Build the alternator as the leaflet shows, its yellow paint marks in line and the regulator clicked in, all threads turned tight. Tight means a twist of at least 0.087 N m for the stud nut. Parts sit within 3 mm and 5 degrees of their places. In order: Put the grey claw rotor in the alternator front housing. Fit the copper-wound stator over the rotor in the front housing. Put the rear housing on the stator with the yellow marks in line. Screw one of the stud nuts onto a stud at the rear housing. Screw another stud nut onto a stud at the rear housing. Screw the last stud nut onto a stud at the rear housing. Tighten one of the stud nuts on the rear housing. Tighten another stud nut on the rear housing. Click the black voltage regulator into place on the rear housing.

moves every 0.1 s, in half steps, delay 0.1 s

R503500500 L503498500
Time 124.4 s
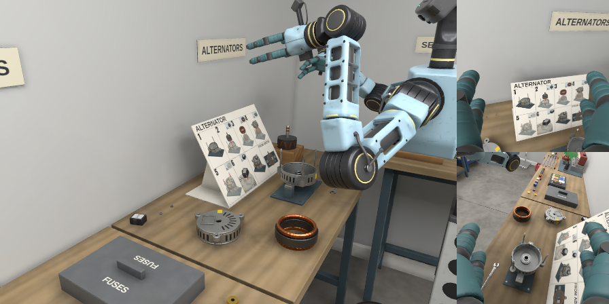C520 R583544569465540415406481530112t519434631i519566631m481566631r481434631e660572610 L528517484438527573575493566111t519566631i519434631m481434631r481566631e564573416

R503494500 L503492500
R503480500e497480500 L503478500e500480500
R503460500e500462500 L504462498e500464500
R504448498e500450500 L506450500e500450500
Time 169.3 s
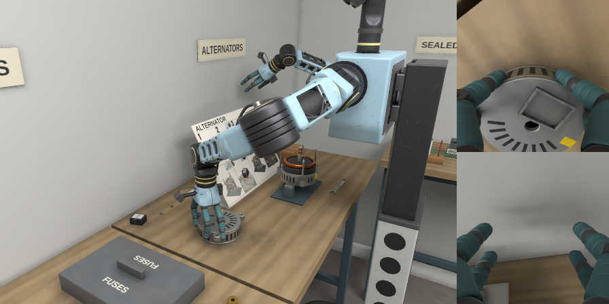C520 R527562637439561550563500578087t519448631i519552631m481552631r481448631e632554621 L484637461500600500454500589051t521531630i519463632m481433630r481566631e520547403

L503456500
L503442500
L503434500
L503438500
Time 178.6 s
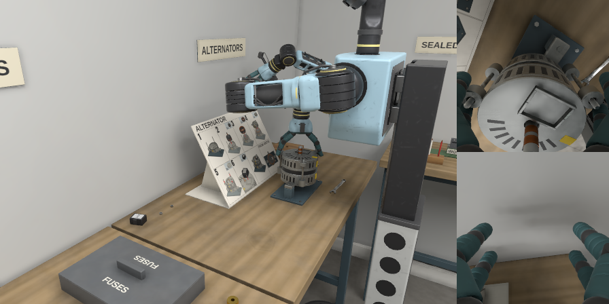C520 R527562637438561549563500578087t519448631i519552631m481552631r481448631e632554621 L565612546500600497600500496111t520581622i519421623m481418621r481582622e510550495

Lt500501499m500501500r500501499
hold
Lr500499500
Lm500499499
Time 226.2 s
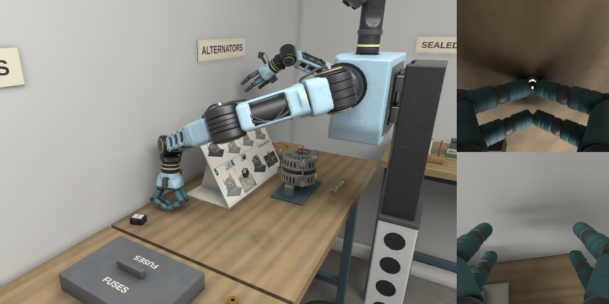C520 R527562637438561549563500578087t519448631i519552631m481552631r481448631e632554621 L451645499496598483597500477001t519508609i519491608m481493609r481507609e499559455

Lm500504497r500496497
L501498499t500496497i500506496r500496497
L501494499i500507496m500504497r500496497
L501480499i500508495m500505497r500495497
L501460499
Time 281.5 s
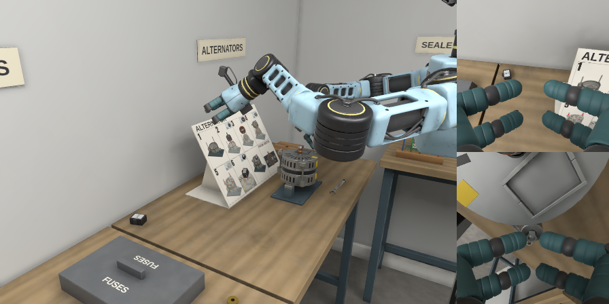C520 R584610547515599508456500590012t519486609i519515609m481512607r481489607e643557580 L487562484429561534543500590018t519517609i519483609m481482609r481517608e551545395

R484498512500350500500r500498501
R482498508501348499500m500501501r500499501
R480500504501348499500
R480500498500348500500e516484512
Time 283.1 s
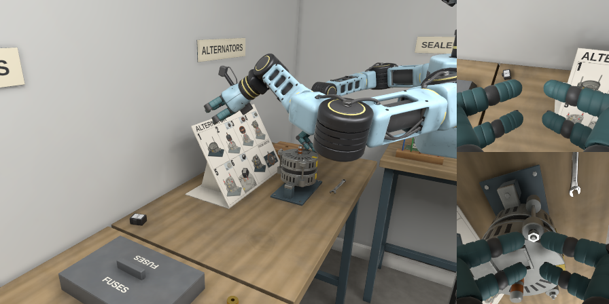C520 R578610541490599486583500445013t519485609i519515609m481514609r481486609e649547585 L487562484429561534543500590018t519517609i519483609m481482609r481517608e551545395

R521498495500374500500t500505500i500495500m500495500r500505500
R514498497500422500500t500505500i500495500m500495500r500505500
Rt500505500i500495500m500495500r500505500
Rt500501500i500501500m500495500r500505500
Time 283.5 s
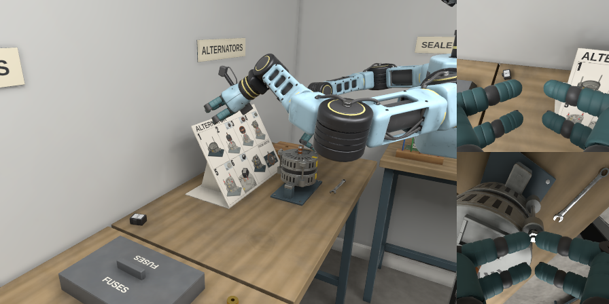C520 R581609540501599483600500507001t519492609i519509609m481508609r481492609e648548585 L487562484429561534543500590018t519517609i519483609m481482609r481517608e551545395

R503502500t500502498i500496496m500497497r500503497
Ri500495495m500497496r500503496
R503502500500508500500t500504498i500493496m500495496r500505496
R496500502499550501500i500492496m500494496r500505496e507496504
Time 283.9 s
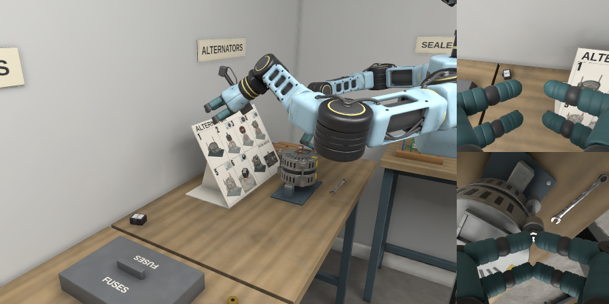C520 R581609540501599484600500509001t519492608i519509609m481506608r481494608e648548585 L487562484429561534543500590018t519517609i519483609m481482609r481517608e551545395

R489502503499596501500t500505497r500506496
R483502506499632501500i500491495m500494496
R482502511499648501500
R484502515499652501500t500507496i500490494m500493495r500507495e506500503
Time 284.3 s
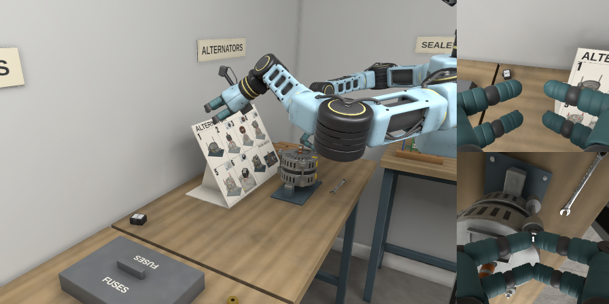C520 R578609541492599485590501456001t519492609i519509609m481506608r481494608e650548585 L487562484429561534543500590018t519517609i519483609m481482609r481517608e551545395

R488502519499652501500
R491502522499652501500t500507495i500489492m500492494r500508494
R495502523499654501500
R501502523499654501500t500508494i500488491m500491493r500509493
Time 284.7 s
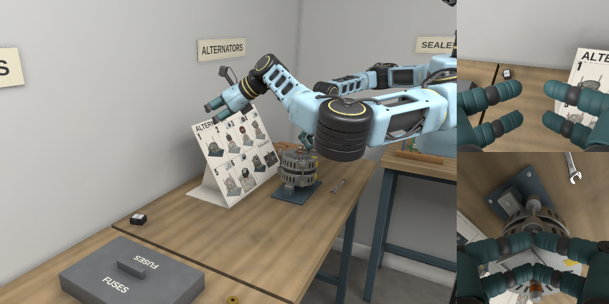C520 R576609544483599497523501403001t519492609i519509609m481505608r481494608e650548585 L487562484429561534543500590018t519517609i519483609m481482609r481517608e551545395

R505502524499654501500e487506493
R511502521500652503500i500487490m500490492r500510492e480504490
R515502519501652501500t500509493i500486489m500489491
R519502515501652501500r500511491
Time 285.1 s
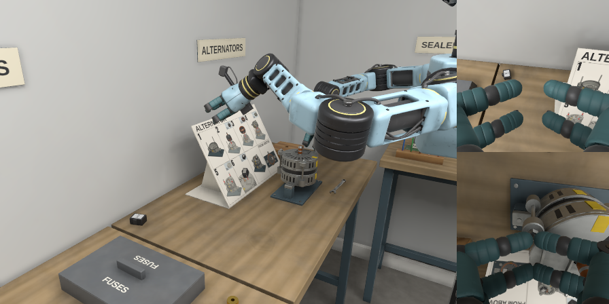C520 R577609548487599511439500421000t519492609i519509609m481505608r481495608e647549584 L487562484429561534543500590018t519517609i519483609m481482609r481517608e551545395

R522502512501654501500
R523502508501654501500t500510492i500485488m500488490r500512490
R524502503501652501500e484518488
R524502498501652501500t500511491i500484486m500487489r500513489e488518489
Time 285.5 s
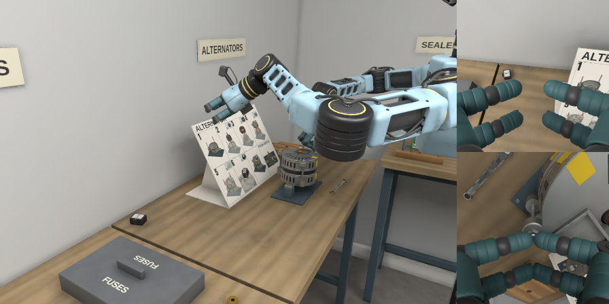C520 R580609550498598517401500487000t519492609i519509609m481505608r481495607e645551582 L487562484429561534543500590018t519517609i519483609m481482609r481517608e551545395

R522502493501652501500e488516489
R519504488500654500500i500483485m500486488r500513488e493520490
R516504485500654500500
R512504481500654500500
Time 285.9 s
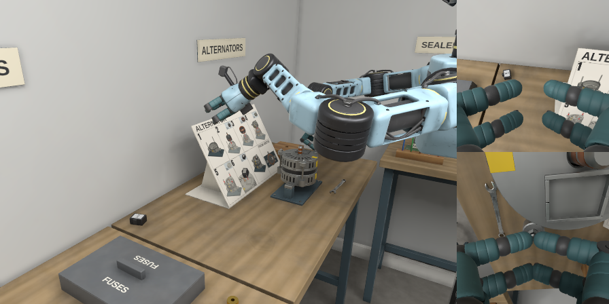C520 R584609548513599511435500576000t519492609i519509609m481505608r481495607e643555581 L487562484429561534543500590018t519517609i519483609m481482609r481517608e551545395

R508502480500654500500
R503502479500654500500
R501502482500636500500t500509493i500487489m500490491r500511491e511518500
R500502494501554499500t500503498i500495497m500496497r500504497e503504500
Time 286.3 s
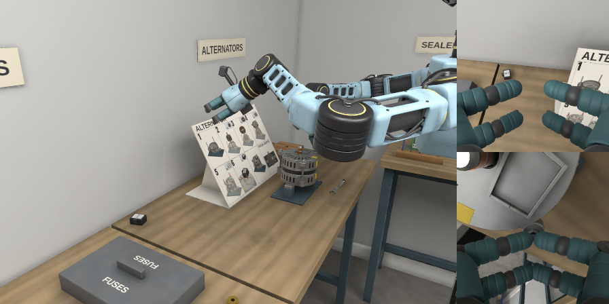C520 R585610544516599497519500598000t519492609i519509609m481505608r481495607e645560580 L487562484429561534543500590018t519517609i519483609m481482609r481517608e551545395

R503502508501460499500t500499500i500501500m500501500r500499500
R505502518501390499500t500496500i500504500m500503500r500497500
R502502524500360500500t500494500i500506500m500505500r500495500
R497502524500350500500t500493500i500508500m500507500r500494500e490476502
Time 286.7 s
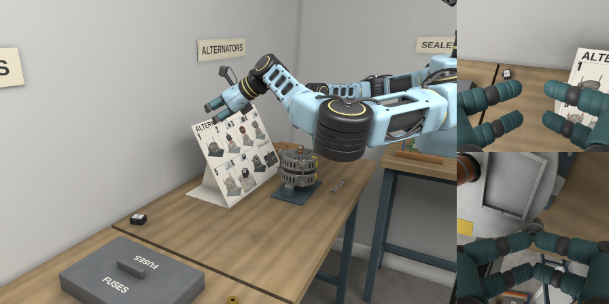C520 R585610545517599501499500600004t519490609i519510609m481507608r481492608e644558580 L487562484429561534543500590018t519517609i519483609m481482609r481517608e551545395

R494500521501348499500t500496500i500504500r500494501e493472505
R489498517501348499500t500499500i500501500m500504501e497474506
R485498513501350499500e502478507
R482498511500350500500e506480508
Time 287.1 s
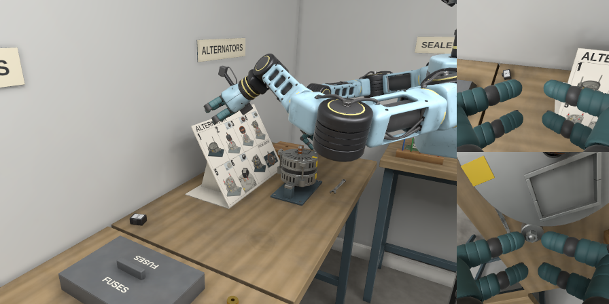C520 R584610549512598513429499570014t519485609i519515609m481513608r481487609e643555581 L487562484429561534543500590018t519517609i519483609m481482609r481517608e551545395

R480498506500350500500e512482511
R480498501500350500500e512480511
R480500495500350500500
R481498488500348500500
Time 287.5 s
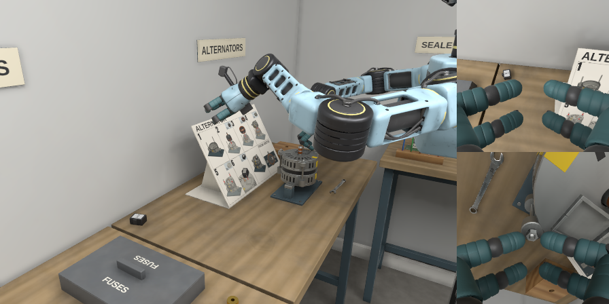C520 R579610550496598517402500478012t519486609i519514609m481514609r481486609e646550583 L487562484429561534543500590018t519517609i519483609m481482609r481517608e551545395

R482498484500348500500
R488498481501348501500
R494500480501350501500e516488509
R498500479500350500500e510486507
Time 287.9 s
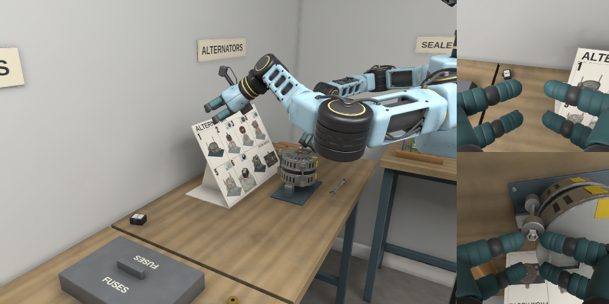C520 R576610547484598508456500410013t519486609i519514609m481514609r481486609e649549585 L487562484429561534543500590018t519517609i519483609m481482609r481517608e551545395

R502498477500350500500
R506498479500348500500
R512500478500348500500
R516500482500350500500
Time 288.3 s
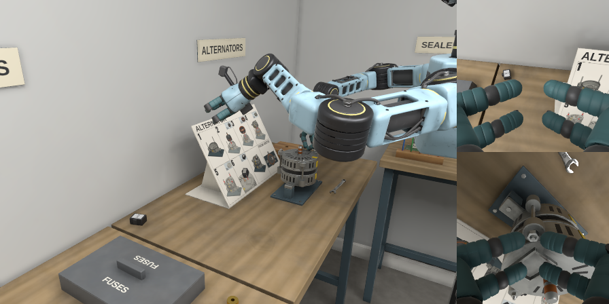C520 R576610543485599493542500409013t519486609i519514609m481514609r481486609e650548586 L487562484429561534543500590018t519517609i519483609m481482609r481517608e551545395

R519500485500350500500t500505500i500495500m500495500r500505500
R522498491500350500500e484494494
R524498492499356501500t500505500i500495500m500495500r500505500e484494494
R518498495499398501500t500505500i500499500m500495500r500505500
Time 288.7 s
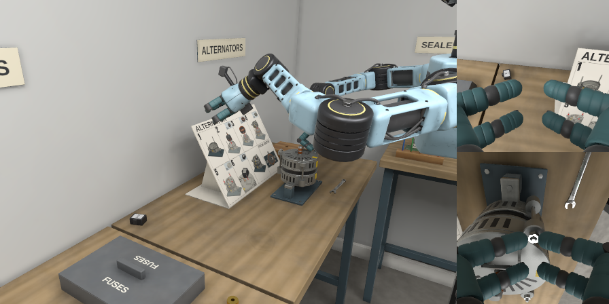C520 R579610541496599484597500475005t519490609i519511609m481510609r481490609e648547585 L487562484429561534543500590018t519517609i519483609m481482609r481517608e551545395

R511500497500444500500t500503500i500501500m500495500r500505500
Rt500499500i500499500m500499500r500501500
R506502500500496500500t500502498i500495497m500497497r500503497
Rr500502497
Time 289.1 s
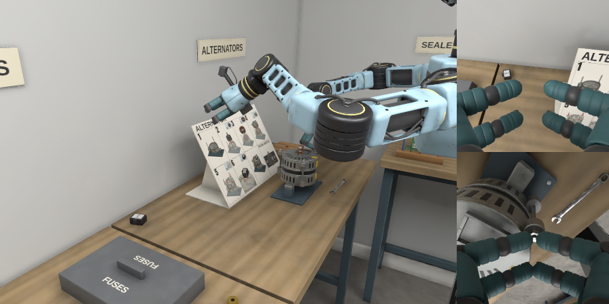C520 R580610540502599483600500509002t519492609i519511609m481507610r481493609e647547585 L487562484429561534543500590018t519517609i519483609m481482609r481517608e551545395

Ri500495498m500497497r500503498
R499500501500528500500t500503499m500497498r500503498
R490500502500574500500t500504498i500495497m500496497
R485502505500618500500i500494496r500504497
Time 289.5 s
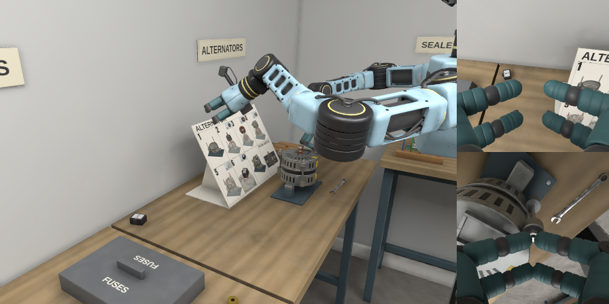C520 R580610540500599483600500502001t519492609i519509609m481506608r481494608e648547585 L487562484429561534543500590018t519517609i519483609m481482609r481517608e551545395

R482502508500642500500e512500505
R482502513499650501500t500505496i500493495m500495496r500505496e512500505
R487502518499652501500e506498503
R490502520499652501500i500491495m500494496r500506496
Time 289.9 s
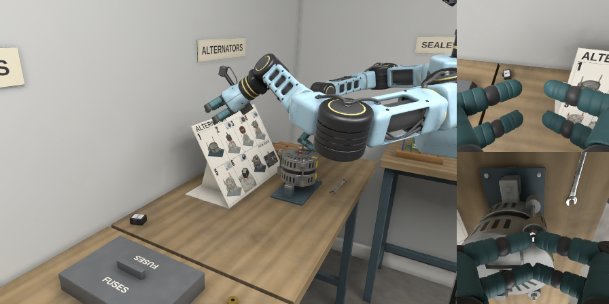C520 R577610541490599487578500437001t519492609i519509609m481506608r481494607e650547585 L487562484429561534543500590018t519517609i519483609m481482609r481517608e551545395

R494502521499652501500t500506496i500491494m500493495
R500502524501652501500r500507495
R504502522501652501500t500507495i500490493m500492494
R509502522501652501500i500489492r500508494e481506491
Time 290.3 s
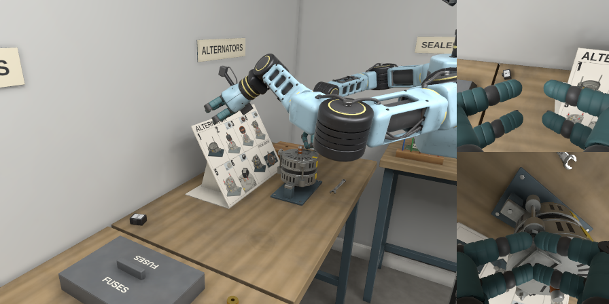C520 R576610546483599502489500401001t519492608i519509609m481505607r481494607e649548585 L487562484429561534543500590018t519517609i519483609m481482609r481517608e551545395

R514500521500652503500e481504491
R516500518500652503500t500508494i500488491m500491493r500509493
R520502513501652501500
R522502509500652500500i500487490m500490492r500510492
